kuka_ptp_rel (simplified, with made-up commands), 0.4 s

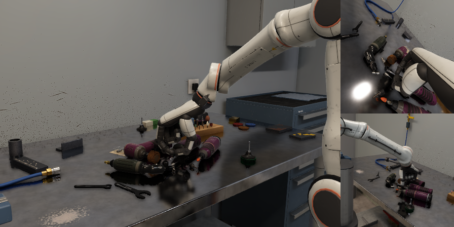R joints 86 2 115 27 47 -79, 201 -513 20, 1 0 -100, 71 -70 1, 0, tips 25 54 154, 27 75 156, 10 64 89, -14 60 80, -31 60 72. Torso joints 387. Camera 586 364 347, -38 -90 -19, -92 39 1

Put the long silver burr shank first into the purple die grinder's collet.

PTP_REL {A1 0.07, A2 0.32, A3 -0.07, A4 0.27, A5 -0.19, A6 -0.27}
GRIP(0.3)
